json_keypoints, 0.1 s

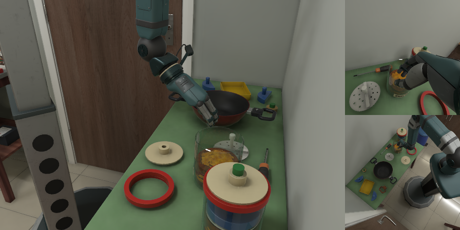R 286 -465 166, 46 -11 -88, -14 -99 4, 17, tips 15 31 125, 24 63 125, 6 62 126. Base. Camera -137 -974 531, 46 75 -48, 85 -52 0
{"arm": {"points": [231.4, -452.2, 271.5, 289.0, -446.6, 164.8, 283.6, -483.2, 166.4], "thumb": [14.9, 30.6, 124.8], "index": [24.1, 62.9, 125.3], "middle": [6.0, 62.4, 125.5]}, "base": [0.0, 0.0, 0.000]}

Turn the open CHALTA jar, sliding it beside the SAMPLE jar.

{"arm": {"points": [230.0, -452.6, 255.4, 287.6, -446.9, 148.7, 282.2, -483.7, 150.3], "thumb": [14.8, 30.7, 124.8], "index": [24.3, 62.4, 125.5], "middle": [6.0, 62.6, 125.6]}}
